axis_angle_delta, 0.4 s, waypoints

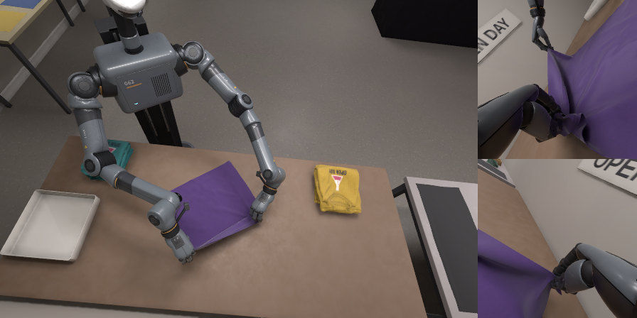R 752 -130 132, 17 1 -99, 98 8 17, 0, tips 16 43 124, 24 53 126, 6 50 126, -13 48 121. L 738 203 42, 32 -14 -94, -34 91 -25, 0, tips 16 -45 120, 25 -58 124, 6 -58 123, -13 -54 121. Base. Camera 908 -82 1085, -39 30 -87, 50 86 7

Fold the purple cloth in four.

right position: 1.3 -1.0 -1.3; rotation: 0.08 -1.00 0.03 3.0; thumb: 0.4 3.1 -1.5; index: -0.2 -1.9 -0.9; middle: 0.0 -1.1 -0.6; ring: -0.1 0.0 0.0
left position: 0.4 -1.6 -1.3; rotation: -0.63 0.10 0.77 5.2; thumb: 0.4 -1.7 -0.8; index: -0.1 1.4 -0.6; middle: 0.0 0.6 -0.3; ring: 0.0 0.0 0.0
base: 0.0 0.0 0.0
